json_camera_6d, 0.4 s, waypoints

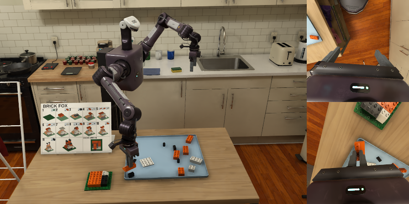R -119 314 1387, 1 90 44, -59 -35 73, 8. L 280 -246 1924, 1 89 45, 31 -43 85, 110. Base. Camera 993, -2 -90 -44
{"right": {"position": [-0.119, 0.314, 1.387], "rotation": [-0.804, 0.272, -0.528, -0.594, -0.348, 0.725], "gripper": 0.008}, "left": {"position": [0.280, -0.246, 1.924], "rotation": [-0.950, -0.127, 0.284, 0.311, -0.429, 0.848], "gripper": 0.110}, "base": [0.000, 0.000, 0.000]}

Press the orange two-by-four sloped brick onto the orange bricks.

{"right": {"position": [-0.208, 0.319, 1.371], "rotation": [-0.463, 0.393, -0.794, -0.886, -0.191, 0.423], "gripper": 0.000}, "left": {"position": [0.280, -0.246, 1.924], "rotation": [-0.950, -0.126, 0.285, 0.311, -0.428, 0.849], "gripper": 0.110}, "base": [0.000, 0.000, 0.000]}
